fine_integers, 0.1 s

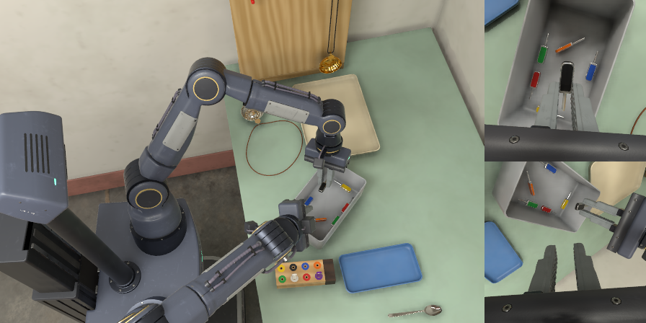R 478 75 1034, 39 54 -74, -5 82 57, 18. L 539 216 923, -5 -31 -95, -88 46 -11, 13. Camera 414 -386 2193, -7 47 -88, 100 -3 -9
47779,7510,103430,1026,26087,8294,1808,53873,21571,92254,14844,-25057,3649,1284

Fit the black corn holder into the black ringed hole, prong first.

47782,7494,103424,1028,26087,8291,1808,53333,20021,92797,15316,-23342,5102,36
